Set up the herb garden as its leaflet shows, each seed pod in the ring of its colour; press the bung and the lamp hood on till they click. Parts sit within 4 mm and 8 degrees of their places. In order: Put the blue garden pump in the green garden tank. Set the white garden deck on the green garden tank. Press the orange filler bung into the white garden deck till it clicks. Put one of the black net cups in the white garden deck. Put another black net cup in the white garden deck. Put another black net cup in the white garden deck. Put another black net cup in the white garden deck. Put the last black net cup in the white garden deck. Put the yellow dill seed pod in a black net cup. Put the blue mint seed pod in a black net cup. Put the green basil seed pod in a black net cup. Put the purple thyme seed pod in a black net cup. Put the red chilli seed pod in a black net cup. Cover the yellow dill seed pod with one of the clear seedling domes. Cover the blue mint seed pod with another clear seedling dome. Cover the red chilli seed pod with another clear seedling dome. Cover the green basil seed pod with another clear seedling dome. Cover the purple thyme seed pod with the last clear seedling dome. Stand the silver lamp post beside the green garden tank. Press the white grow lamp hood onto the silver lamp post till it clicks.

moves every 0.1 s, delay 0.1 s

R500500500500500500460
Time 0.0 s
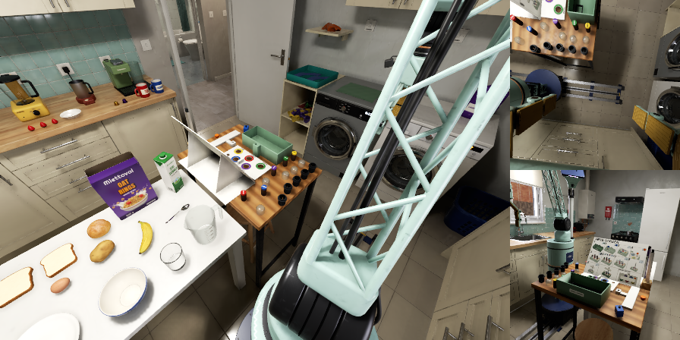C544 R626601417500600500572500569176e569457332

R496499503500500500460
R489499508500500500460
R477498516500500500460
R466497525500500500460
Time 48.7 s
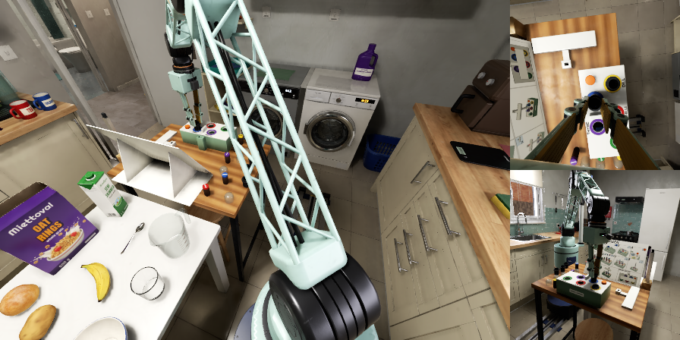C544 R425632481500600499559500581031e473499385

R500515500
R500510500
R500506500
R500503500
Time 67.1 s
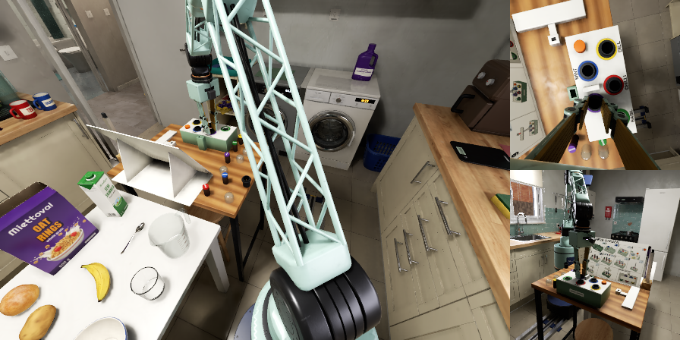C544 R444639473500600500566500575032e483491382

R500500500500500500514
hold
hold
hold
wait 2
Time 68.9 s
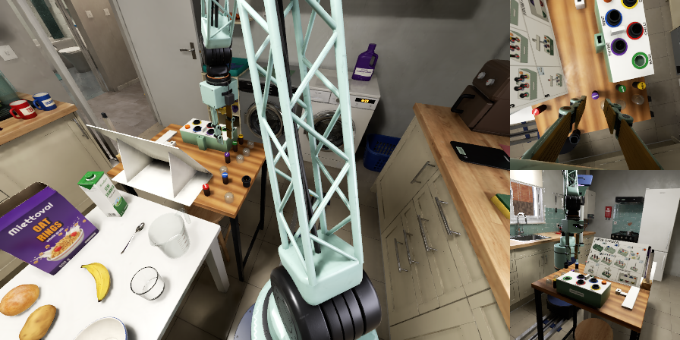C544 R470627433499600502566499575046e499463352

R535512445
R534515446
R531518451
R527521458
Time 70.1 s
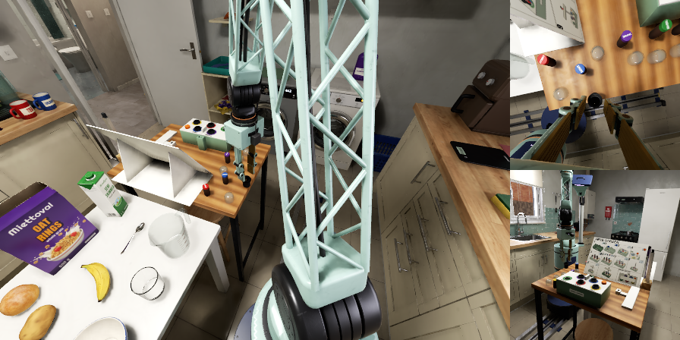C544 R492645397500600500566500575046e508457343

R499507501
R499513501
R499514501
R500509500
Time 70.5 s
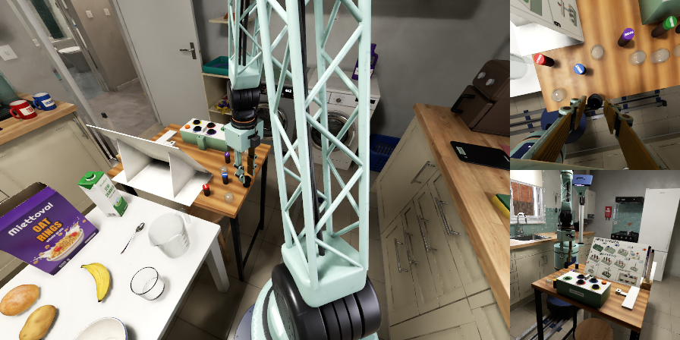C544 R492649397500600499566501575046e507459345

hold
hold
R500500499
hold
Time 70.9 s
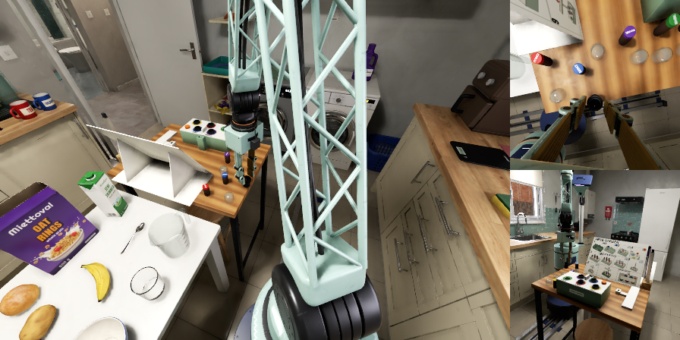C544 R491650398500600500566500575046e507460348

hold
hold
R500500500500500500481
hold
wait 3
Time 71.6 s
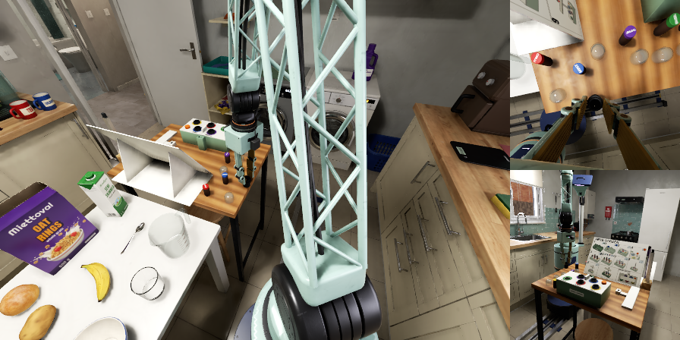C544 R491651397500600500566500575035e507460348

hold
R500495501
R500488501
R498477506
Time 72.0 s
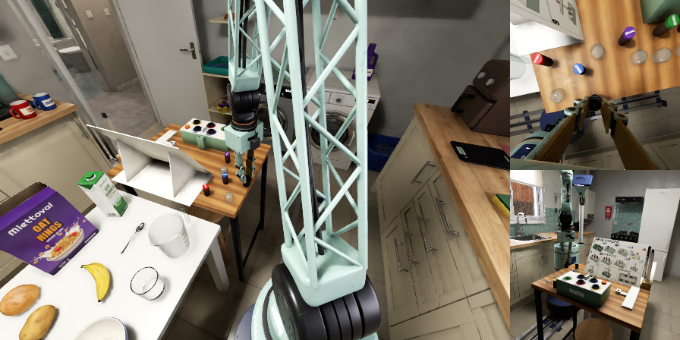C544 R492649397500600500566500575032e507460347

R494466516
R489461530
R484462544
R480468554
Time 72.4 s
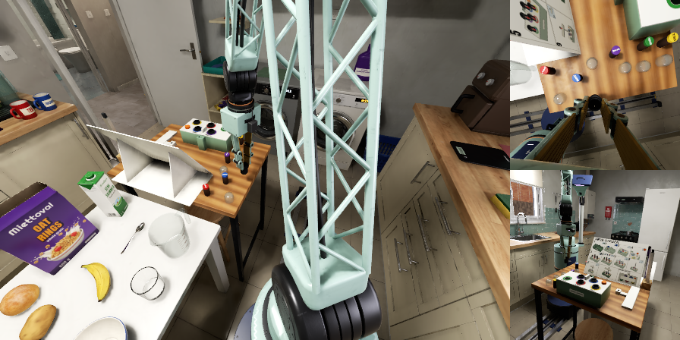C544 R488635407500600500566500575032e509456339

R478474559
R478480562
R478484563
R477488564
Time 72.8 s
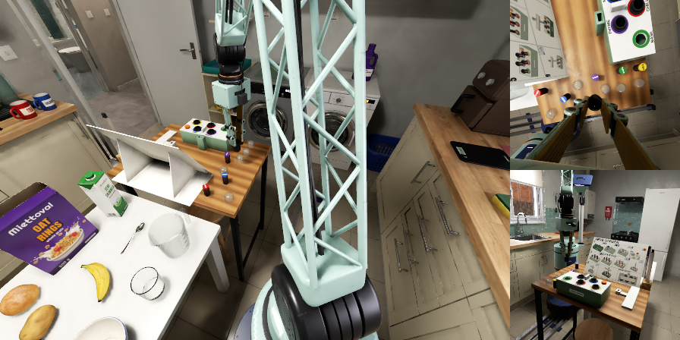C544 R480623431501600498566501575032e506460347

R476491565
R476495565
R477498564
R479503560
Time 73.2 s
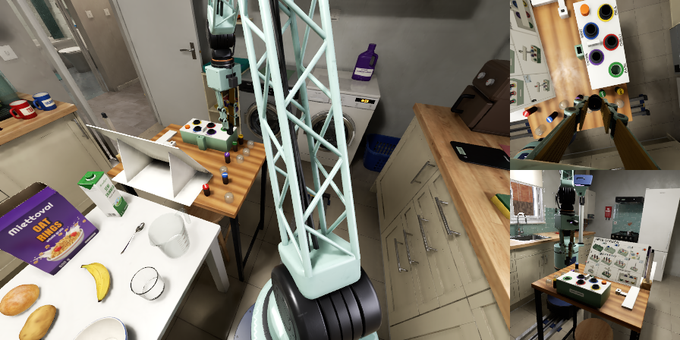C544 R470619458501600497566502575032e500470363

R481507554
R485512542
R490517529
R494518516
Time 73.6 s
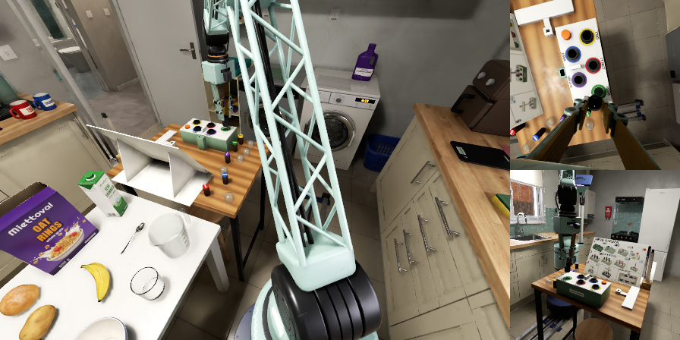C544 R463623479501600497566502575032e495484379

R497514507
R500509502
hold
hold
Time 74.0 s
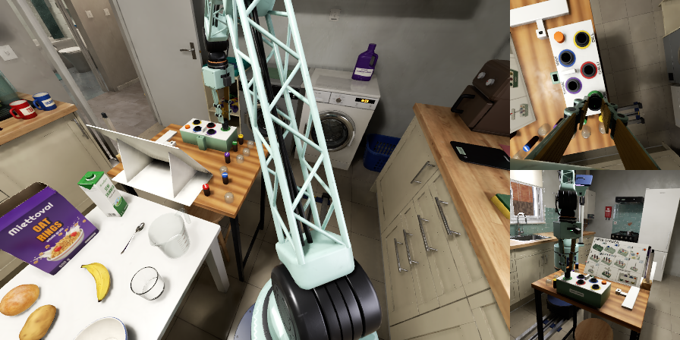C544 R462628482500600500566500575032e494488383

hold
R500502500
R501503500
R501504501
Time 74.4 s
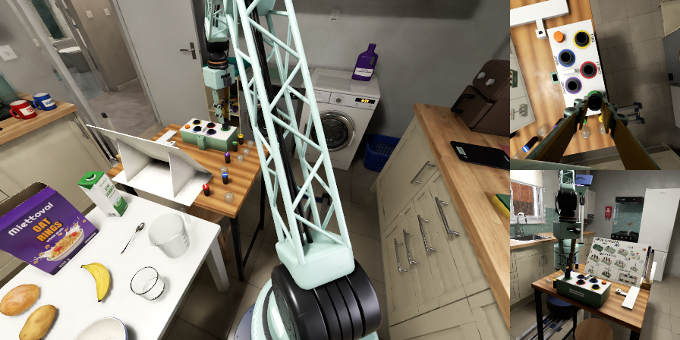C544 R462628482500600500566500575032e494488383

R500505501
R500506500
R500506499
R500509500
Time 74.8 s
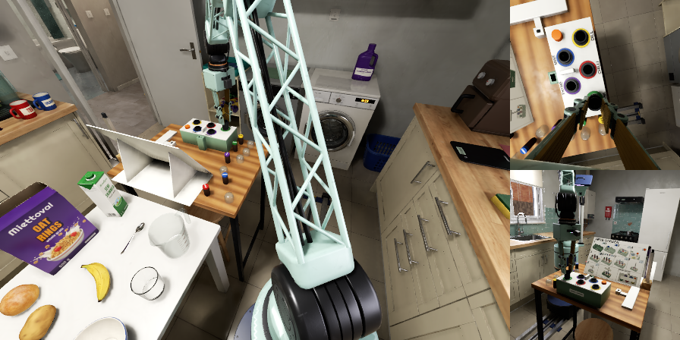C544 R462630482500600500566500575032e494489384

R500514500
R500519500
R500524500
R500527501
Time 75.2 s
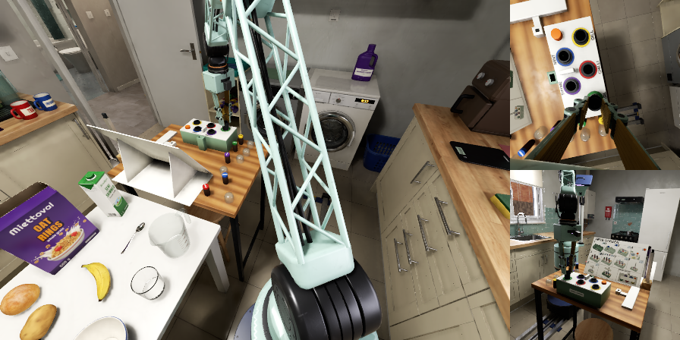C544 R462631482500600502566498575032e493489384

R500528501
R501515501
R501499500
R500503501
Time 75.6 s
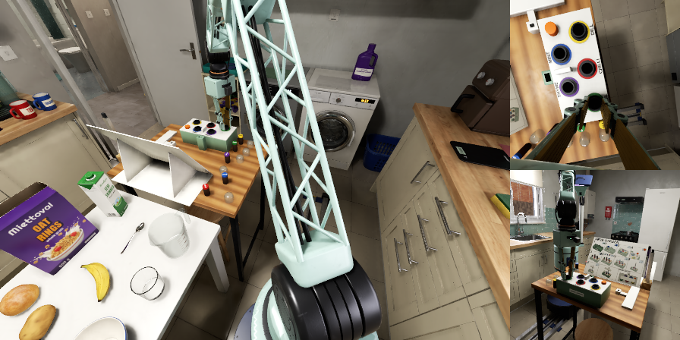C544 R462638482500600500566501575032e492492387

hold
hold
R500499500500500500514
hold
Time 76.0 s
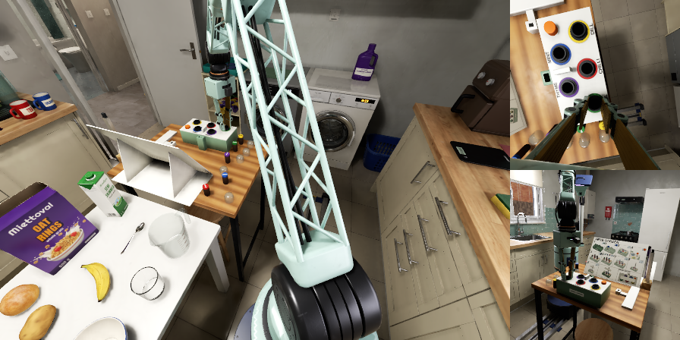C544 R462639482500600500566500575032e493492387

R500500500
hold
R500499500
R500493500
R500485500
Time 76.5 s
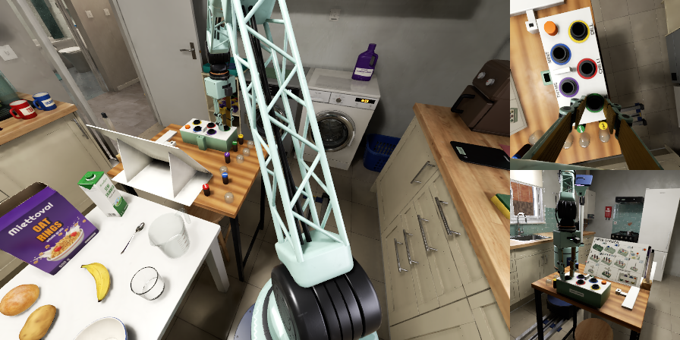C544 R462639482500600499566501575046e493492386

R500475500
R502470500500499500500
R513473497500494500500
R526483493500487500500
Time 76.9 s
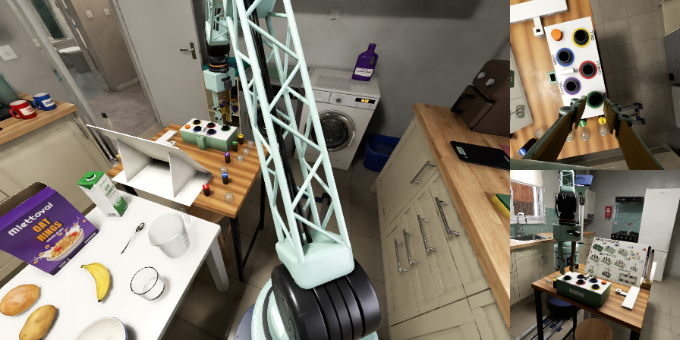C544 R462629482500600500565500576046e494488383

R539499490499481500500
R543512489499478500500
R535525492499483500500
R520532495500490499500
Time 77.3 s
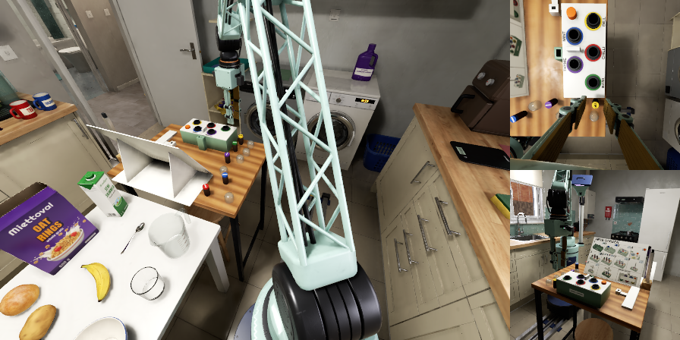C544 R477627478499600500544500590046e502482379

R507533498500496499500
R502528499
R500518500
R500510500
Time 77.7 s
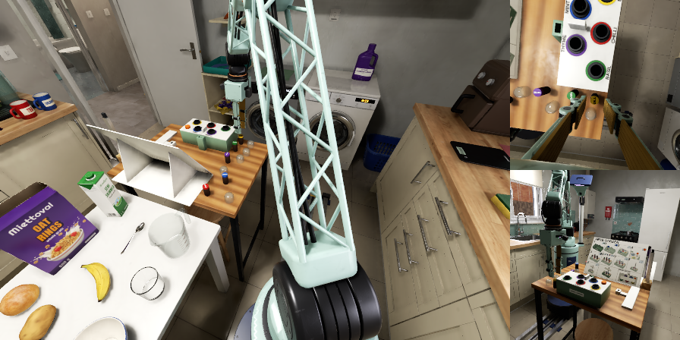C544 R482640476499600500536501593046e504486384

R500505499
hold
hold
hold
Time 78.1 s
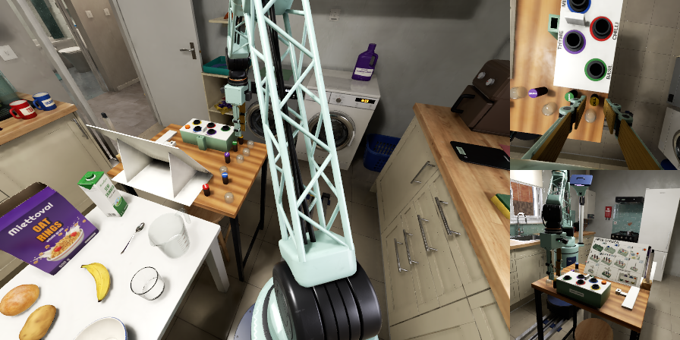C544 R482643476499600500536500593046e503487385

R500507499
R500514498
R499516499
R499511500
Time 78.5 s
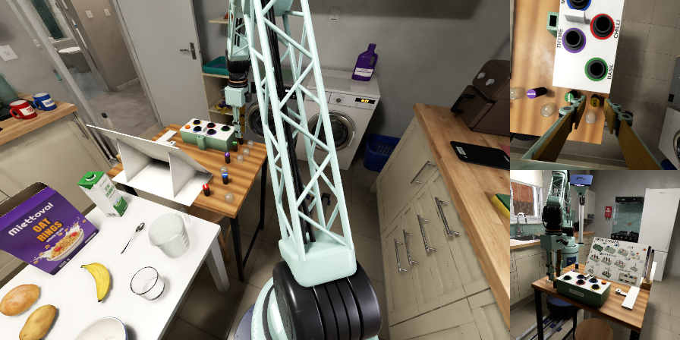C544 R482646476500600500536500593046e503488386

R500505500
hold
hold
hold
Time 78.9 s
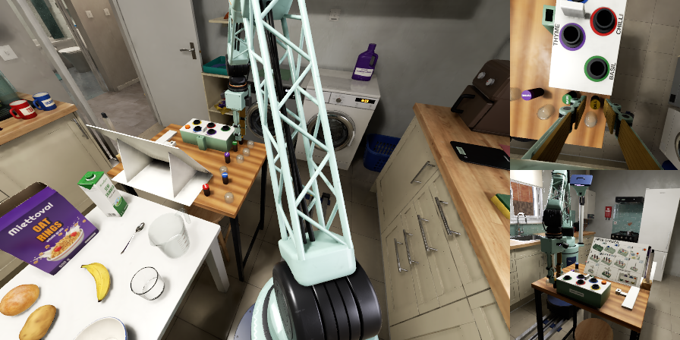C544 R482649476500600500536500593046e503490387

R500500500500500500474
hold
hold
hold
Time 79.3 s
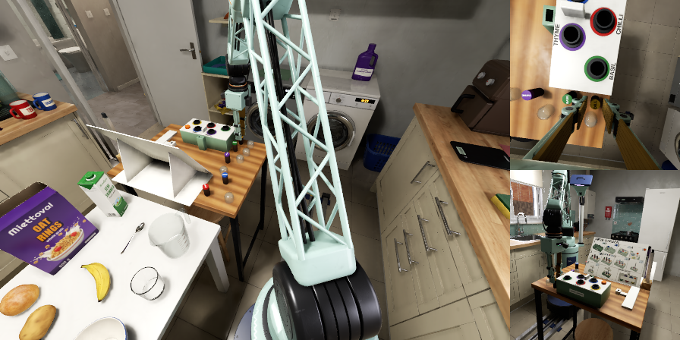C544 R482649476500600500536500593033e503490387

hold
hold
R500499500
R500491500
R500481500
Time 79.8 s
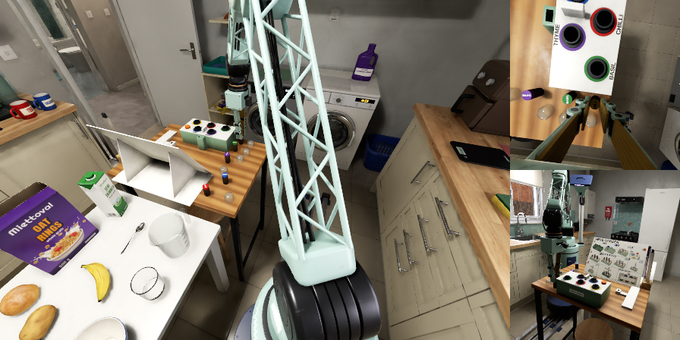C544 R482649476500600500536500593024e503490387

R500465500
R500454501
R500450500
R498454500
